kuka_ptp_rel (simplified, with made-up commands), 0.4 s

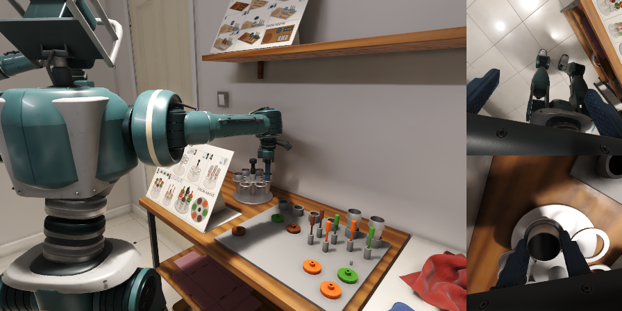R joints 85 54 -99 54 -84 78 -88, 540 -489 108, 0 0 -100, -100 4 0, 39. L joints 124 49 -86 122 125 -102 77, 309 170 389, 0 0 -100, 0 -100 0, 110. Torso joints 463. Base. Camera -552 -432 511, 96 8 -28, 8 -100 -1

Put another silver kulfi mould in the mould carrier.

R: PTP_REL {A1 -0.09, A2 0.04, A3 0.02, A4 0.00, A5 0.01, A6 -0.16, A7 -0.03}
R: GRIP(51.2)
L: PTP_REL {A1 0.02, A2 -0.05, A3 0.02, A4 -0.01, A5 0.03, A6 -0.01, A7 0.04}
